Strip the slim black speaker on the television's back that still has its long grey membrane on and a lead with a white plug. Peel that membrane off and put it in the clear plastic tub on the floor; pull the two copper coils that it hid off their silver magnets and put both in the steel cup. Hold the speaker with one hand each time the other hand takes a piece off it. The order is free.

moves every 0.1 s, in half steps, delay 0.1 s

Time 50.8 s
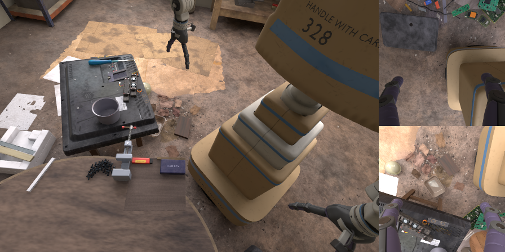C555 R501634441500600500563500422126t500426646i500574647e511512462 L602634263500600500437500578126t500575646i500426647e656595297

R502496500 L502498500
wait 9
Lt500502499i500498499
Lt500510494i500490495
Lt500519488i500480489
Lt500523483i500475484
Lt500519485i500480486
hold
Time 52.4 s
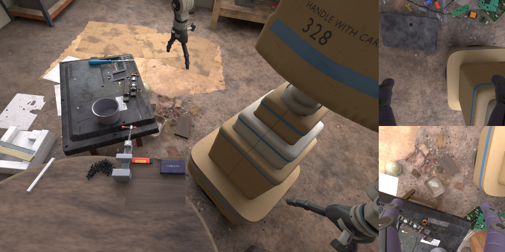C555 R501634441500600500563500422126t500426646i500574647e511512462 L602634263500600500437500578126t500592635i500410638e656595297

Lt500504496
hold
Rt500501500i500499500
R496490499499508498500t500512500i500488500 L490490500497502505500
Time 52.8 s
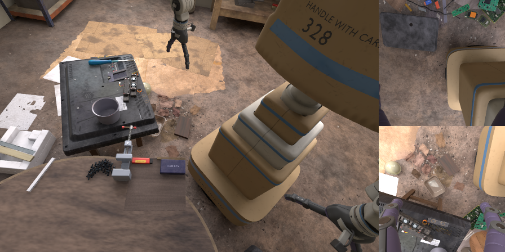C555 R501634441500600500563500422126t500426646i500574647e511512462 L602634263500600500437500578126t500602626i500398629e656595297

R486478497495520495500 L469478499493504513500
R473462494492532490500t500511499i500489499 L445464497487508522500
R462448489489546485500t500507499i500490499 L425450497481512530500
R456438488486554482500t500506500i500489500 L411440495475514535500
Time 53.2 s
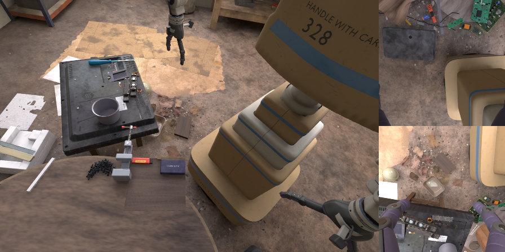C555 R497628440505600495548493412106t500438646i500561647e511509462 L593628262489599493441499580126t500602626i500398629e655595296

R452434487484560480500t500506500i500488500 L400434495474514539500
R449434480484562480500t500506500i500488499 L396432496474516541500
R445434473487562478500t500507500i500488495 L396432496474516541500
R441436463489562475500t500507500i500488490 L396432496473516543500
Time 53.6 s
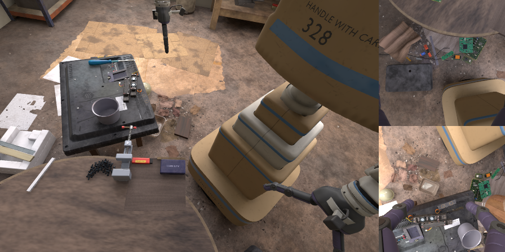C555 R486614436514597479503479402084t500446646i500547646e514505462 L570614261461589478450500587126t500602626i500398629e651595292

R439440453492560473500t500508500i500487485 L396432496473516543500
R453452456495548478500t500508497i500489488 L418446497480514534500
R474472471497528487500t500508494i500496493 L455468500491510520500
R487486485497516493500t500508491i500498498 L476480505495508513500
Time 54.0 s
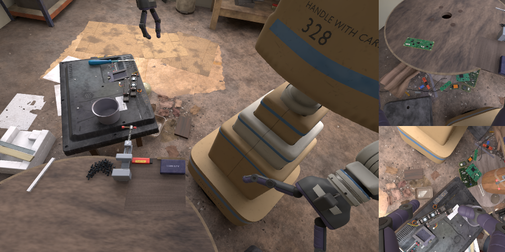C555 R474603427519593468462477411058t500456645i500531632e510510461 L550602260437572470459503591126t500602626i500398629e646593278

R491488488497512495500t500512488 L481484504495506511500
R491486488499510496500t500511494i500495498 L482484500496506509500
R489488487499510496500t500511500i500484494e488540491 L483486502498506510500
R489488487499512496500t500497502i500499500e489548495 L483484502496506509500
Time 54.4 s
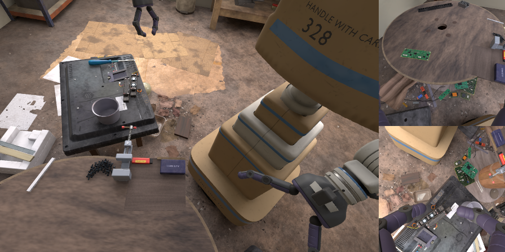C555 R471601424520592465453477415043t500469634i500528630e508514460 L545598261431566471463502593126t500602626i500398629e645593277

R492488490499514494500t500498496i500504502e490538491 L482484500496506509500
R493486496499516494500t500498494e494500492 L482484500496506509500
R491486494499512494500t500502497i500499500e487466487 L483484502496506509500
R486484480499512494500t500501498i500502500e481454475 L476476505495510511500e474510547
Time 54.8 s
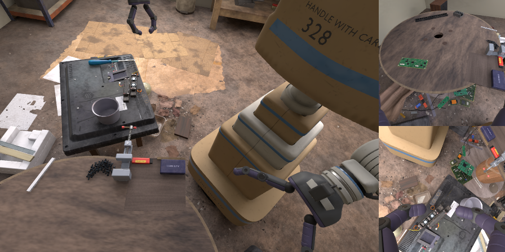C555 R468599423519590461442479421043t500469631i500529631e506519459 L541595262426561472467503594126t500602626i500398629e644593278

R482482473498518491500t500501499i500501500 L469470509497516514500e442510614
R475478476496524489500 L469468511496522516500
R472480479496528489500 L470472515496524516500e431492549
R469476476496530489500 L465468518498526518500e451490482
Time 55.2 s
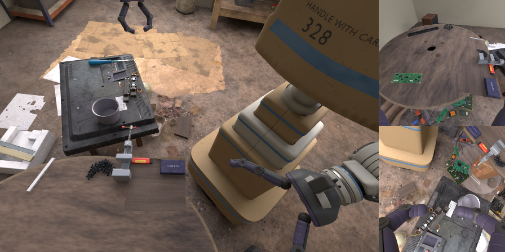C555 R463595418521588458430483430042t500470630i500529630e502511453 L534589264417552481479502598126t500602626i500398629e633595297

R455468471495542485500 L456452529499540522500e459486422
R442466468494556480500 L449442541500556525500e472476376
R437466469494558480500 L448438545501564523500e481462356
R440468474494556482500 L450434548501568521500e472444356
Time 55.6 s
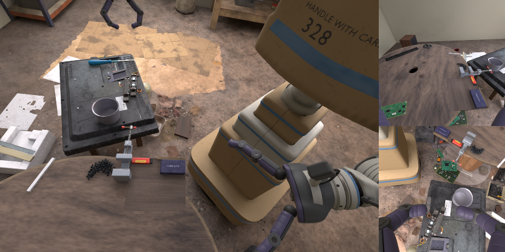C555 R452589411516584448409492459043t500470630i500529630e497509447 L523579272407537509510502599126t500602626i500398629e624592285

R454474479495544486500 L450424548501568513500e449414361
R468482486496532491500 L453418544500568502500e426380370
R485488494497518497500 L456418537498562491500e415350392
R498494500498506500500 L462420530495556486500e410330421
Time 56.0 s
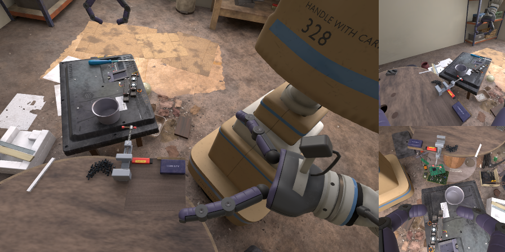C555 R442585407508581442401501487043t500470630i500529630e494510442 L512563284421531552556503583126t500602626i500398629e613574256

L473434520493542486500e426344456
L483452512495528488500e444378485
R504494499 L493472504495516495500e467426499
hold
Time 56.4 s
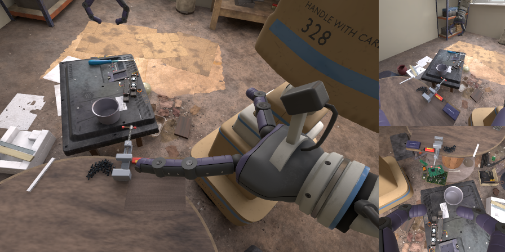C555 R441585407508581442401500488043t500470630i500529630e495510443 L507551289442540571577500564126t500602626i500398629e598544246

L502496499500500500500
L502498499
hold
hold
hold
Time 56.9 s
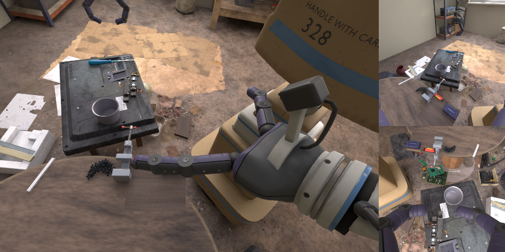C555 R441585407507581442401500488043t500470630i500529630e495510443 L507551289443540571578500563126t500602626i500398629e596541246

R506494499 L504496499
R508492500 L506494499
hold
hold
L504498501
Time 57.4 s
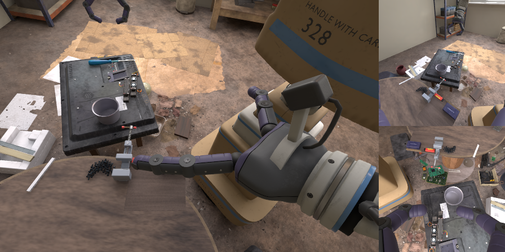C555 R442585407507581442401500488043t500470630i500529630e495510444 L507550289442540571578500563126t500602626i500398629e596541246

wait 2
R504500499e497506495 L504502501e498504501
R504508499e497512495 L504512501e496512501
R504518501e497522495 L504520501e494522501
R502526500e495530495 L504526501e494530501
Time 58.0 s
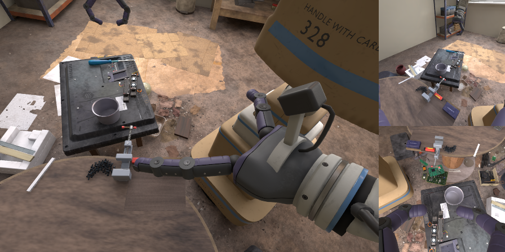C555 R442586407508581442401500488043t500470630i500529630e495511443 L507553289442540571578500563126t500602626i500398629e596542246

R504532501e495536495 L504534501e494538499
R504538501e497538497 L502540500e494542499
R504544501e495542497 L502546499e494548499
R504540499500500500500e495542497 L504542499500500500500e494546499
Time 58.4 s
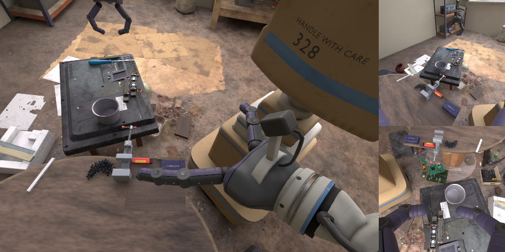C555 R442595407508581442401501488043t500470630i500529630e495519444 L507561289442540571578500563126t500602626i500398629e596551245

R504538499e495542497 L504538501e494544499
R504534501e495540497 L504534501e494540499
R504532501e495538495 L504534501e494540499
R504530501e495536495 L502534500e495540497
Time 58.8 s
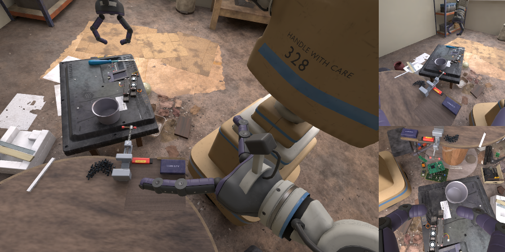C555 R442604407508581442401501488043t500470630i500529630e494528444 L507570289442541571578500563126t500602626i500398629e595561245

R504534499e495538495 L502536500e493542496
R504536499e495540497 L504536501e493542496
R504534501e495538495 L504534501e495540497
R504532501e495538495 L504534499e495540497
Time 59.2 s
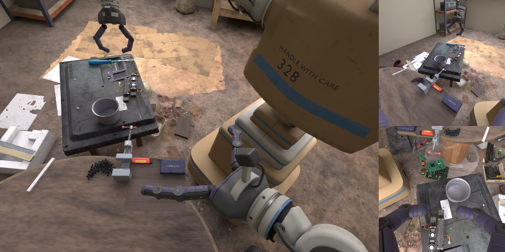C555 R442613407508581442401501488043t500470630i500529630e494536444 L507579289443541571578500563126t500602626i500398629e595571244

R504532499e495538495 L502534500e493540496
R504534499502500500500e495540495 L502536500e493542496
R504536501e495540495 L504536501e493544496
R504534501500500500500e495540497 L504536501e493544496
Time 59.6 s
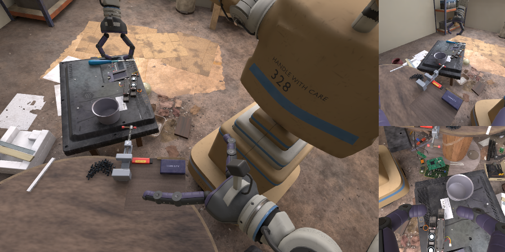C555 R442621407508581443401501488043t500470630i500529630e494544444 L507587289443541571578500563126t500602626i500398629e594581243

R504534499e495540497 L502536500502500499500e493544496
R504538499e495544497 L502540500e493546496
R502536500e495544497 L504538501500500500500e493546494
R504536501e495544497 L504538499e493548494
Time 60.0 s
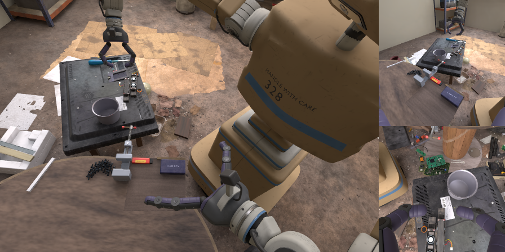C555 R442630407508581442401501488043t500470630i500529630e493554445 L507596289443541571578498563126t500602626i500398629e593591242

R504538501e495546497 L502540500e493550494
R504538499e495546497 L502540500e493548496
R504536501e495544497 L504538501e493546496
R504534501e495542497 L504534501e493544494
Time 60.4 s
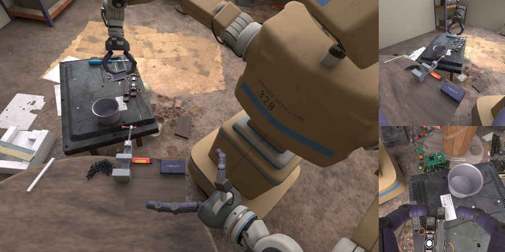C555 R442639407508581442401501488043t500470630i500529630e493564445 L507606289443541571577499563126t500602626i500398629e592602241

R504538501e495546497 L502538500e493546494
R504540499e495548497 L502542500e493550494
R504536499e495548497 L502538500e493548494
R504536499e495548497 L504536501e493548494
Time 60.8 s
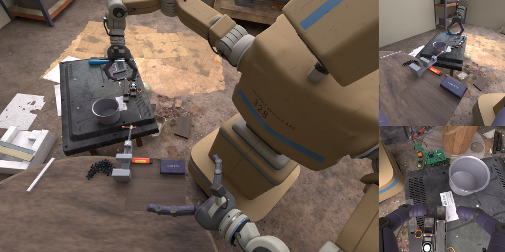C555 R442648407508581442401501488043t500470630i500529630e492574445 L507614289443541571577499563126t500602626i500398629e591612239

R504536501e495546497 L504536501e493548494
R504536501e495548497 L502538500e494548492
R504530499e496548499 L502532500500500502500e492544492
R504524499e496544499 L502524500e490538491
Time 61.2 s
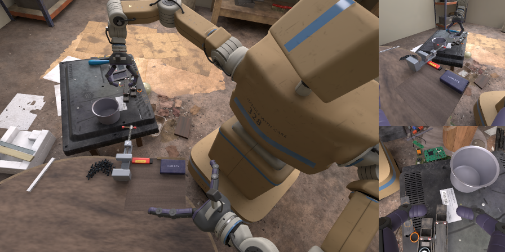C555 R442657407508581442401501488043t500470630i500529630e491585445 L507623289443541571577499563126t500602626i500398629e590623238

R504516499e497532497 L504516499e491526494
R504506501500500502500 L504506499e497512497
hold
hold
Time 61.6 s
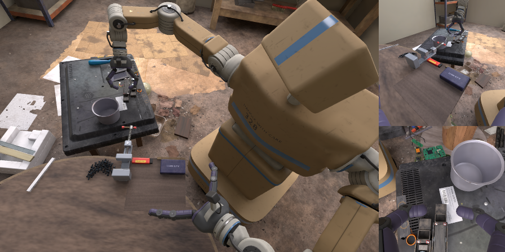C555 R442660407507581442401500488043t500470630i500529630e491592446 L507626289442540571577500563126t500602626i500398629e588629236

L502500500500500500500
hold
hold
R505518497498500500500
R506542493
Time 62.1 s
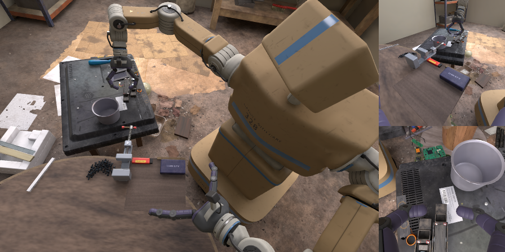C555 R442660407507581442401500488043t500470630i500529630e491592446 L507626289442541571577500563126t500602626i500398629e588629236

R508558494
R505562495500500500500
R505554497
R504538499
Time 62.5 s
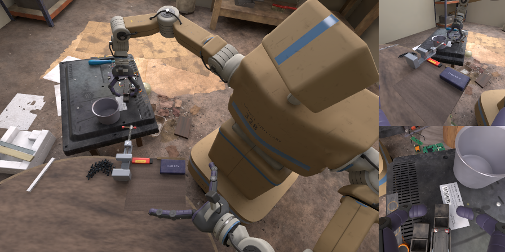C555 R442672405508581441401501487043t500470630i500529630e491596446 L507626289442541571577500563126t500602626i500398629e588629236

R504520501
R504504501
hold
hold
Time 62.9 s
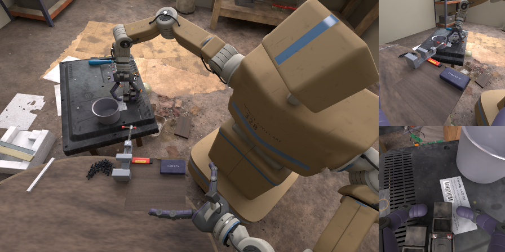C555 R442678405508581441401501487043t500470630i500529630e490597445 L507626289442541571577500563126t500602626i500398629e588629236

Rt500506500i500495500
L502498500
Ri500495500
Rt500503500i500495500
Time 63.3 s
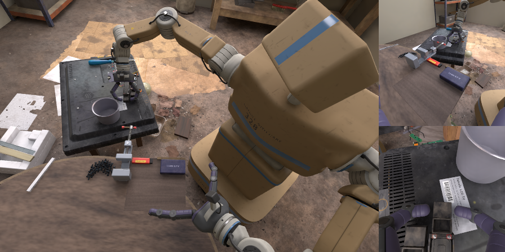C555 R442678405508581441401501487034t500475630i500525630e491597445 L507626289442541571577500563126t500602626i500398629e588629236

Ri500495500
Rt500502500i500495500
Rt500503500i500495500
Rt500503500i500495500
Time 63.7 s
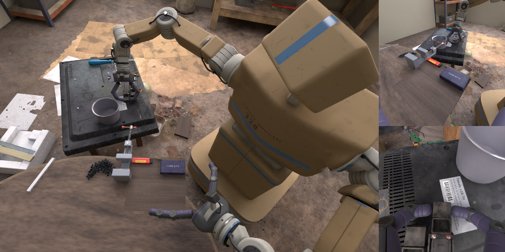C555 R442678405508581441401500487026t500477630i500520630e491597446 L507626289442541571577500563126t500602626i500398629e588629236

Rt500503500i500495500
Rt500502498i500495497
Rt500509494i500484490
Rt500516490i500475483
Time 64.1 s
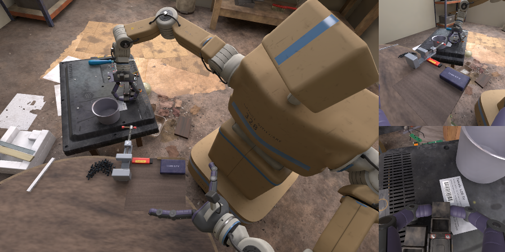C555 R442678405508581441401501487022t500479630i500518630e491597445 L507626289442541571577500563126t500602626i500398629e588629236

Rt500518490i500474482
Rt500519490i500472482
hold
hold
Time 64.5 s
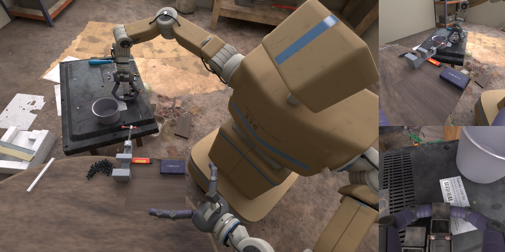C555 R442678405508581441401501487020t500480629i500517630e491597445 L507626289442541571577500563126t500602626i500398629e588629236

Rt500518489i500472481
hold
R502494500
R489494495
R476494490
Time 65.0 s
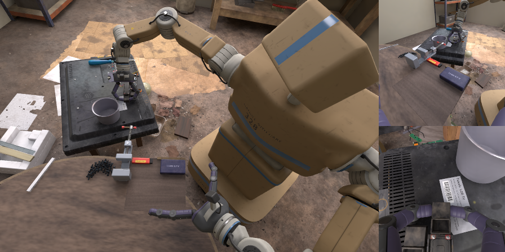C555 R442678405508581441401501488020t500480630i500517630e490597445 L507626289442541571577500563126t500602626i500398629e588629236

R470494487
R469494484
R467496484
R470496487
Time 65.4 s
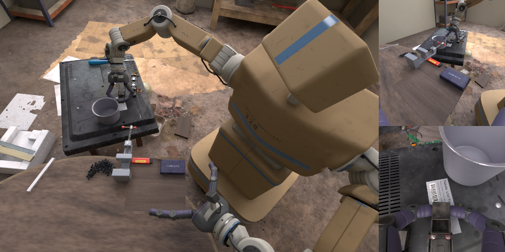C555 R435678403508581441401501487020t500480630i500517630e485593439 L507626289442541571577500563126t500602626i500398629e588629236

R485494492
R497494497
hold
hold
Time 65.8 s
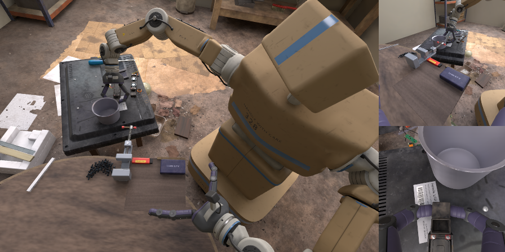C555 R431678401508581441401501487020t500480630i500517630e482594435 L507626289442541571577500563126t500602626i500398629e588629236

Rt500514492i500477486
Rt500505497i500491496
Rt500499500i500501500
Rt500497500i500503500
Rt500495500i500505500
Rt500489502i500512500
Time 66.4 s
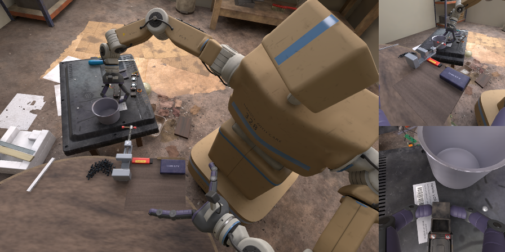C555 R431678401508581441401500487025t500478630i500519631e483594435 L507626289442541571577500563126t500602626i500398629e588629236

Rt500492501i500510500
Rt500496500i500507500
Ri500502500
Rt500501499
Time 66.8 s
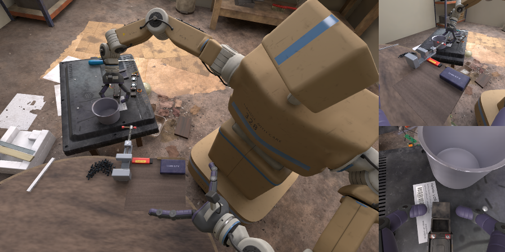C555 R431678401508581441401500487042t500470630i500529631e483594435 L507626289442541571577500563126t500602626i500398629e588629236

hold
R503496507
R503496513
R502494525
R500494537
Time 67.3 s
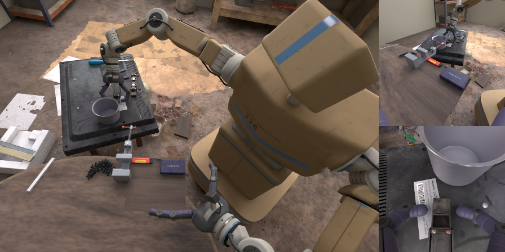C555 R431678403508581441401500487042t500471630i500529631e483594435 L507626289442541571577500563126t500602626i500398629e588629236

R497496547
R497498549
R497498547
R496496542
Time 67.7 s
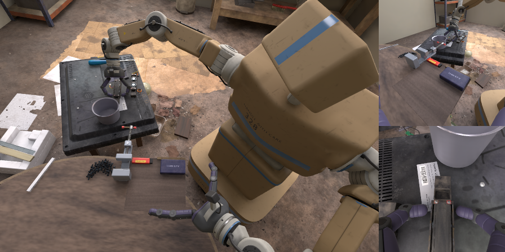C555 R430678413508580441401500487042t500471630i500529631e482596435 L507626289442541571577500563126t500602626i500398629e588629236

R500496525
R503496507
R504496501
hold
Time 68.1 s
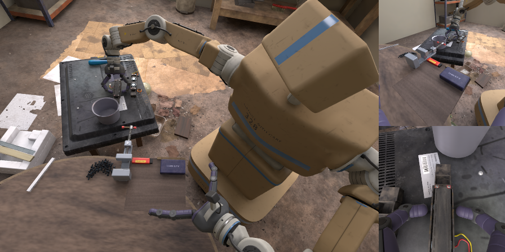C555 R429678417508581441401500487041t500471630i500529630e482599434 L507626289442541571577500563126t500602626i500398629e588629236

Rt500506500i500495500
hold
hold
Rt500503500i500495500
Ri500495500
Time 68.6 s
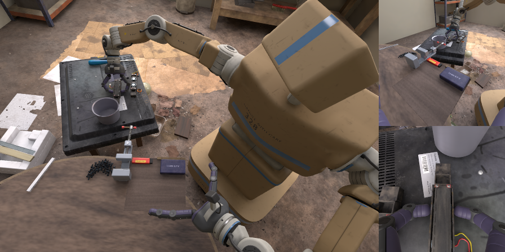C555 R429678417508581441401500487032t500476630i500525630e482599434 L507626289442541571577500563126t500602626i500398629e588629236

Ri500495500
Rt500501499i500495498
Rt500508495i500484492
Rt500515491i500476485
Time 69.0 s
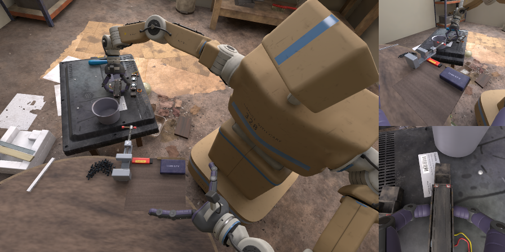C555 R429678417508581441401500487029t500477630i500522630e482599434 L507626289442541571577500563126t500602626i500398629e588629236

Rt500511494i500482490
Rt500509496i500486494
Rt500508497i500487495
hold
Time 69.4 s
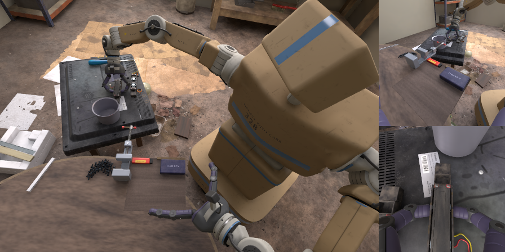C555 R429678417508581441401501487026t500478629i500521629e482599435 L507626289442541571577500563126t500602626i500398629e588629236

hold
hold
R504472499
R504446499
R502430499t500509496i500485493
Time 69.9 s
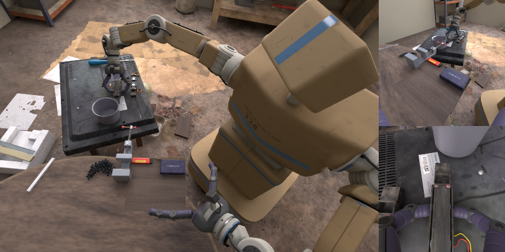C555 R429677418508581441401501488026t500478629i500521630e482598435 L507626289442541571577500563126t500602626i500398629e588629236

R505428497t500511494i500482491
R512424491498496501500t500513493i500479489
R523422479495494503500t500515492i500477487
R547438458491488504500t500517491i500475485
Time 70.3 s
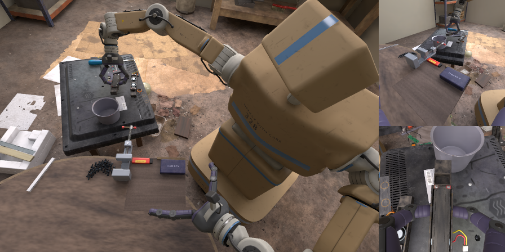C555 R430662417507580441401499487026t500478629i500521630e483588435 L507626289442540571578499563126t500602626i500398629e589629236

R572454437484480507500t500519489i500472482
R567470444486482505500
R546478462491488504500
R536484471493490503500i500472483
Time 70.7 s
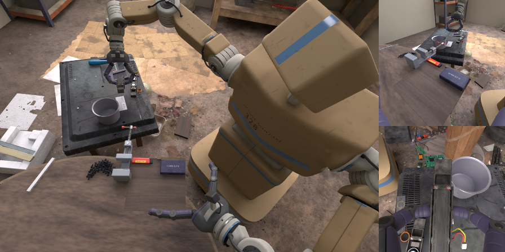C555 R441653406510575435403493477026t500478630i500521630e491584444 L507626289442540571578500563126t500602626i500398629e588629236

R533486473493490503500
R533486475493492503500
R532486477493492503500
R535486475493492503500
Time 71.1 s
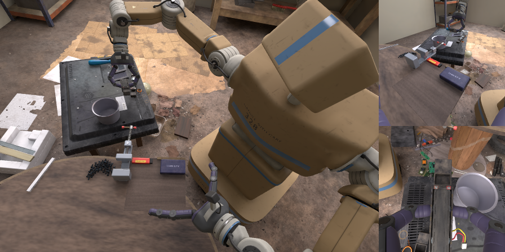C555 R446650400512573432405489472026t500478630i500521630e494588448 L507626289442540571578499563126t500602626i500398629e588629236

R538486470493490503500
R541484465491490504500
R543484465491490504500
R543482467491490504500
